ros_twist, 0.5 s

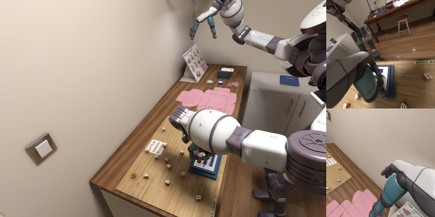R 620 -311 1375, 0 0 -100, 100 0 0, 119, tips 21 -14 152, 30 130 154, 6 130 155. L 622 333 952, 13 10 -99, 95 28 16, 3, tips 24 -40 134, 27 -73 136, 9 -56 78. Base. Camera 642 915 1644, 19 -81 -56, -98 -18 -8

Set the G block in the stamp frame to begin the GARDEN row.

right_twist: {linear: {x: 0.000, y: 0.000, z: 0.000}, angular: {x: 0.00, y: 0.00, z: 0.00}}
right_gripper: {position: 0.119}
right_thumb: {thumb_x: 0.000, thumb_y: 0.000, thumb_z: 0.000}
right_index: {index_x: 0.000, index_y: 0.000, index_z: 0.000}
right_middle: {middle_x: 0.000, middle_y: 0.000, middle_z: 0.000}
left_twist: {linear: {x: -0.051, y: -0.037, z: -0.030}, angular: {x: 0.02, y: -0.02, z: -0.81}}
left_gripper: {position: 0.000}
left_thumb: {thumb_x: 0.000, thumb_y: 0.000, thumb_z: 0.000}
left_index: {index_x: 0.000, index_y: 0.000, index_z: 0.000}
left_middle: {middle_x: 0.000, middle_y: 0.000, middle_z: 0.000}
cmd_vel: {linear: {x: 0.000, y: 0.000}, angular: {z: 0.000}}
